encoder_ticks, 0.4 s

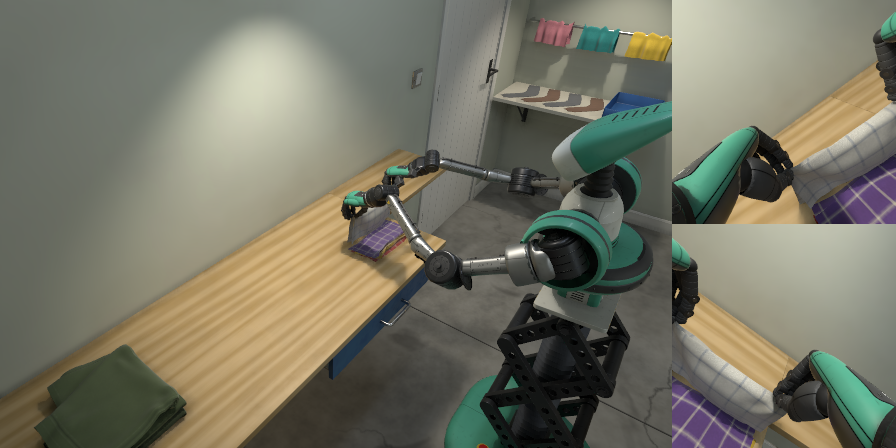R joints 63 23 -50 72 29 -59 38, 704 -119 1004, 24 9 -97, 97 3 24, 0, tips 14 44 123, 22 50 125, 4 51 125, -12 47 122, -28 49 110. L joints 61 14 -41 66 25 -58 28, 714 83 1002, 23 -10 -97, -96 10 -24, 0, tips 16 -42 122, 21 -56 125, 4 -54 124, -13 -51 122, -28 -53 109. Torso joints 305. Base. Camera -80 1282 1924, 49 -67 -56, -80 -60 1
2769,2315,1480,2873,2378,1377,2483,0,14,44,123,22,50,125,4,51,125,-12,47,122,-28,49,110,2744,2210,1577,2801,2333,1383,2371,0,16,-42,122,21,-56,125,4,-54,124,-13,-51,122,-28,-53,109,305,0,0,2048

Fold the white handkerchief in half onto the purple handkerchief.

2715,2341,1478,2933,2321,1405,2534,0,17,57,118,20,42,123,4,47,123,-12,48,122,-28,49,109,2685,2237,1572,2870,2290,1411,2407,0,16,-50,119,20,-48,122,4,-53,124,-13,-51,122,-28,-54,109,305,0,0,2048
